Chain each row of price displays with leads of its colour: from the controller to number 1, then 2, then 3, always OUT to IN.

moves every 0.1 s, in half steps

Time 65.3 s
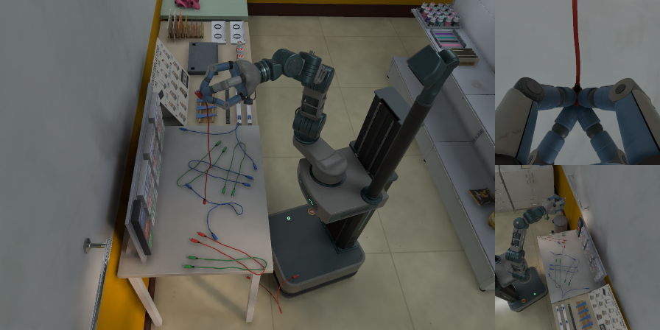C552 R474667442412504452532429437006t500485655i514500655m500510651r490500652e567708514

hold
hold
hold
hold
Rm500492495r508500495
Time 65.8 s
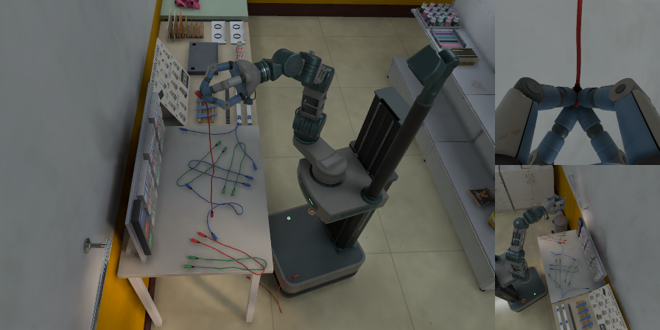C552 R474667442412504452532429437006t500485655i514500655m500510651r490500651e567708514

hold
Rm500491495r509500495e490496510
hold
Re481496510
hold
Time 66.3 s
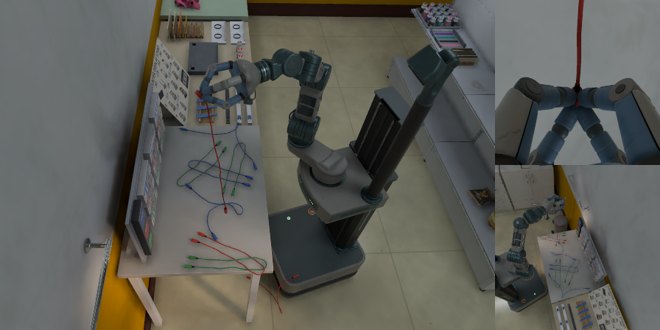C552 R474667443412503452532429437006t500485655i514500655m500510651r490500651e565707515

Rt500511494i482500489m500487493r513500493e481502502
Rt500509495i485500491m500490495r510500495
Rt500511494i482500489m500487493r513500493e487508495
Rt500509496i485500492m500490495r510500495e488510491
Re495514487
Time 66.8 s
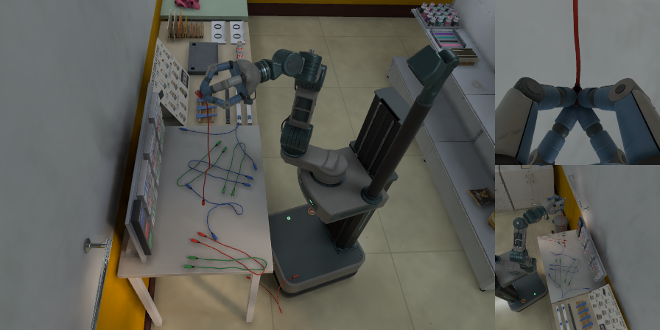C552 R474667443412504452532429437006t500485655i514500655m500510652r490500652e562709515

R498500498e506514483
Ri485500491e512512482
Re520510484
Re526510481
Re528508481
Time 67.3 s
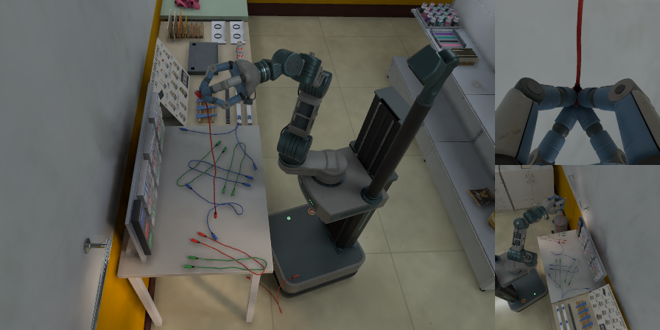C552 R474667442412504452532429437006t500485655i514500655m500510652r490500653e566711511

Re528506481
Re528506481
Re529506480
Re529504478
Re527502477
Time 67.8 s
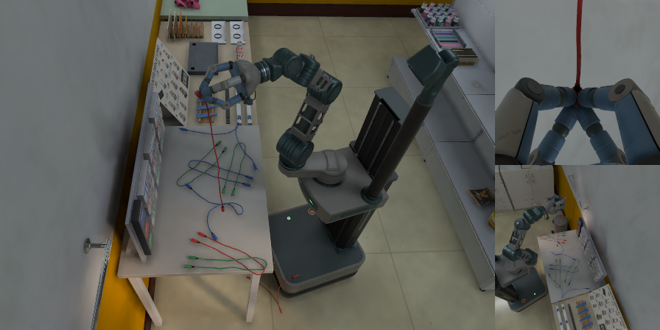C552 R474667442412504452532429437006t500485655i514500655m500510652r490500653e573713505

Re526502475
Re522502474
Re518502471
Re514500470
Re513500468
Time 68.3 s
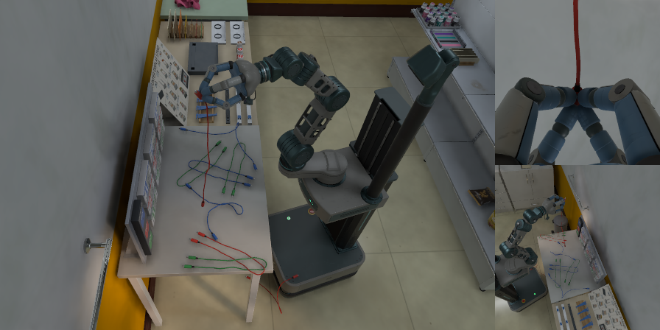C552 R474667442412504452532429437006t500485655i514500655m500510652r490500653e579713498

R500500502e511500468
R502500498500498500500e508500471
R512504490500496498500e508502483
R525508479503492497500
R547514463503488495500
